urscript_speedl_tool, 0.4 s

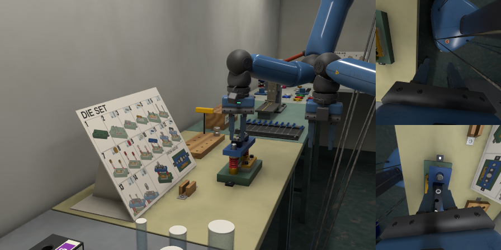R 150 312 1099, 0 100 0, -99 0 12, 22. L 384 318 1032, 0 100 0, 92 0 -40, 44. Base. Camera 450, 0 25 97, 100 0 0

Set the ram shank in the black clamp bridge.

speedl(in_tool([-0.025, 0.005, -0.047, 0.00, 0.00, -0.14]), a=5) # right
rq_move(131) # right
speedl(in_tool([0.000, 0.000, 0.000, 0.00, 0.00, 0.00]), a=5) # left
rq_move(136) # left
set_base([0.000, 0.000, 0.000])
